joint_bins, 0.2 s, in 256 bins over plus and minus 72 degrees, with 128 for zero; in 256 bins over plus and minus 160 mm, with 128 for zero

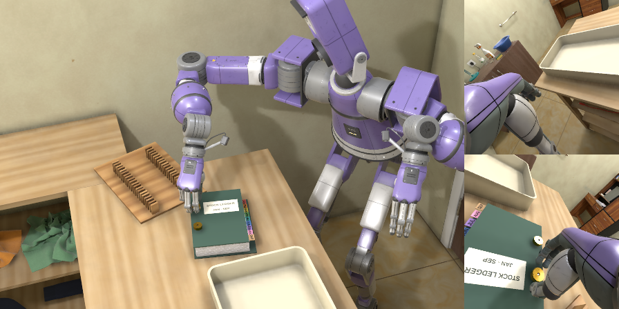R joints 119 71 -88 115 70 -55 31, 532 -251 72, 0 0 -100, 94 33 0, 34, tips 15 22 124, 24 71 126, 7 71 125, -10 40 65. L joints 90 77 -25 137 73 -103 62, 421 299 205, 0 0 -100, -97 -25 0, 96, tips 15 12 123, 21 -106 124, 4 -106 125, -13 -107 122. Torso joints 319. Base. Camera 1642 659 1378, -64 -45 -62, -55 83 -4

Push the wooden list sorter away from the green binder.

130 128 130 129 128 124 130 114 128 124 128 128 132 128 128 132 128 128 128 128 128 128 128 128 128 128 128 255 128 128 128 128 128 128 128 128 128 128 128 128 128 128 128 128
